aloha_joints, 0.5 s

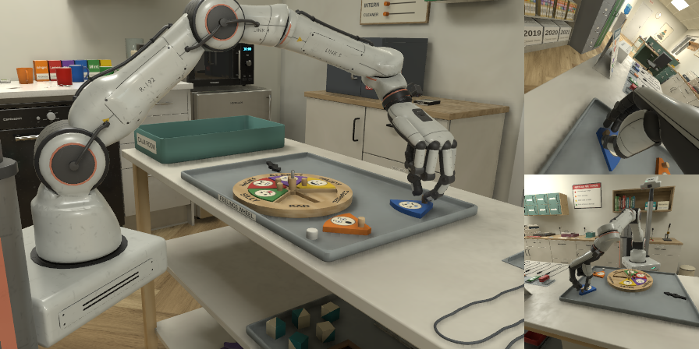R joints 38 43 65 -63 84 69, 546 -539 49, -1 0 -100, -47 -88 0, 16, tips 22 49 177, 34 85 179, 9 86 178, -14 57 94, -30 55 85. Torso joints 376. Base. Camera -505 -677 366, 85 44 -28, 46 -89 1
[0.658, 0.748, 1.132, -1.108, 1.463, 1.204, 0.11, 0.022, 0.049, 0.177, 0.034, 0.085, 0.179, 0.009, 0.086, 0.178, -0.014, 0.057, 0.094, -0.030, 0.055, 0.085, 0.376, 0.000, 0.000, 0.000]

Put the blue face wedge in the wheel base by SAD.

[0.658, 0.754, 1.149, -1.104, 1.436, 1.230, 0.00, 0.022, 0.058, 0.176, 0.034, 0.076, 0.178, 0.009, 0.080, 0.178, -0.014, 0.057, 0.094, -0.030, 0.056, 0.084, 0.376, 0.000, 0.000, 0.000]
